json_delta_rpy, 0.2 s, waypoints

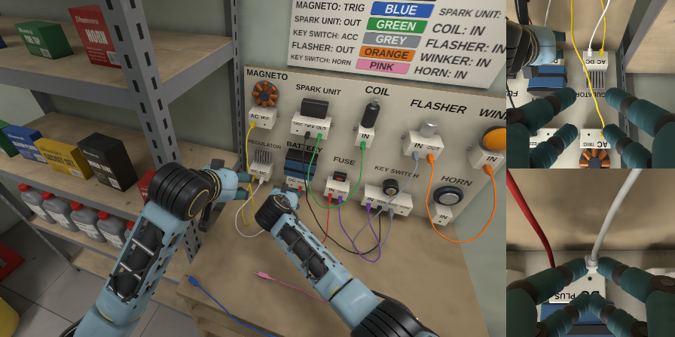R 668 -108 885, 78 -28 -56, 34 94 0, 5, tips 18 -9 130, 19 12 129, -19 3 130, -19 -6 130. L 545 47 1068, 74 -27 -62, 34 94 0, 23, tips 19 20 131, 19 -20 131, -19 -20 131, -19 19 131. Base. Head 0 41. Camera 138 0 1460, 75 0 -66, 0 -100 0

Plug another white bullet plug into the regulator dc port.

{"right": {"position": {"x": 13.8, "y": -6.2, "z": 3.2}, "rotation": {"roll": -3.3, "pitch": -5.8, "yaw": 4.7}, "grip": 0.00, "thumb": {"thumb_x": 0.5, "thumb_y": 31.0, "thumb_z": -21.1}, "index": {"index_x": 1.0, "index_y": -46.0, "index_z": -45.0}, "middle": {"middle_x": 0.0, "middle_y": -42.8, "middle_z": -45.9}, "ring": {"ring_x": 0.0, "ring_y": 43.9, "ring_z": -46.0}}, "left": {"rotation": {"roll": 0.0, "pitch": 0.1, "yaw": 0.0}, "thumb": {"thumb_x": 0.1, "thumb_y": 0.3, "thumb_z": -0.1}, "index": {"index_x": 0.0, "index_y": -0.4, "index_z": -0.4}, "middle": {"middle_x": 0.0, "middle_y": 0.3, "middle_z": -0.1}, "ring": {"ring_x": 0.0, "ring_y": 0.1, "ring_z": 0.0}}, "head": {"pan": 0.1, "tilt": -0.1}}
